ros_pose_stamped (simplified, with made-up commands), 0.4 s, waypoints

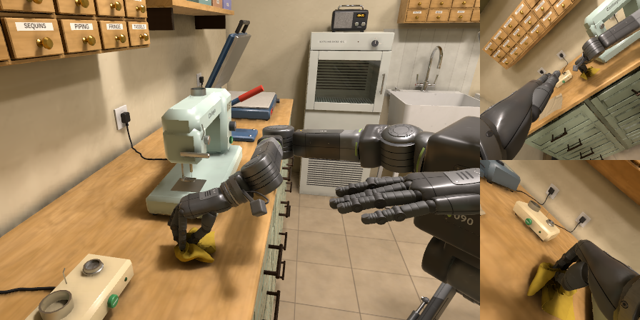R 572 -370 932, 34 -16 -93, 84 -39 37, 0, tips 13 38 123, 22 50 126, 4 53 128, -12 47 121, -27 84 110. L 390 -28 1084, 26 -27 -93, -66 66 -38, 28, tips 55 -104 74, 26 -144 97, 4 -149 107, -18 -145 98, -40 -122 87. Camera 773 150 1358, -51 -77 -39, -83 55 -1
right_pose: {position: {x: 0.5721, y: -0.3704, z: 0.9325}, orientation: {x: 0.828, y: 0.527, z: 0.103, w: 0.160}}
right_gripper: {position: 0.0000}
right_thumb: {thumb_x: 0.0134, thumb_y: 0.0379, thumb_z: 0.1232}
right_index: {index_x: 0.0219, index_y: 0.0503, index_z: 0.1257}
right_middle: {middle_x: 0.0041, middle_y: 0.0527, middle_z: 0.1279}
right_ring: {ring_x: -0.0122, ring_y: 0.0473, ring_z: 0.1213}
right_little: {little_x: -0.0274, little_y: 0.0837, little_z: 0.1097}
left_pose: {position: {x: 0.3898, y: -0.0284, z: 1.0842}, orientation: {x: -0.375, y: 0.907, z: -0.177, w: 0.072}}
left_gripper: {position: 0.0275}
left_thumb: {thumb_x: 0.0553, thumb_y: -0.1041, thumb_z: 0.0744}
left_index: {index_x: 0.0265, index_y: -0.1437, index_z: 0.0969}
left_middle: {middle_x: 0.0044, middle_y: -0.1495, middle_z: 0.1070}
left_ring: {ring_x: -0.0178, ring_y: -0.1449, ring_z: 0.0975}
left_little: {little_x: -0.0399, little_y: -0.1220, little_z: 0.0866}

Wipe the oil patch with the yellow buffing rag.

right_pose: {position: {x: 0.5717, y: -0.3699, z: 0.9338}, orientation: {x: 0.828, y: 0.527, z: 0.103, w: 0.160}}
right_gripper: {position: 0.0404}
right_thumb: {thumb_x: 0.0153, thumb_y: 0.0101, thumb_z: 0.1245}
right_index: {index_x: 0.0225, index_y: 0.0851, index_z: 0.1267}
right_middle: {middle_x: 0.0038, middle_y: 0.0812, middle_z: 0.1272}
right_ring: {ring_x: -0.0146, ring_y: 0.0868, ring_z: 0.1228}
right_little: {little_x: -0.0275, little_y: 0.0920, little_z: 0.1082}
left_pose: {position: {x: 0.3898, y: -0.0284, z: 1.0843}, orientation: {x: -0.375, y: 0.907, z: -0.177, w: 0.072}}
left_gripper: {position: 0.0274}
left_index: {index_x: 0.0264, index_y: -0.1435, index_z: 0.0971}
left_middle: {middle_x: 0.0044, middle_y: -0.1520, middle_z: 0.1032}
left_ring: {ring_x: -0.0177, ring_y: -0.1449, ring_z: 0.0976}
left_little: {little_x: -0.0405, little_y: -0.1233, little_z: 0.0845}
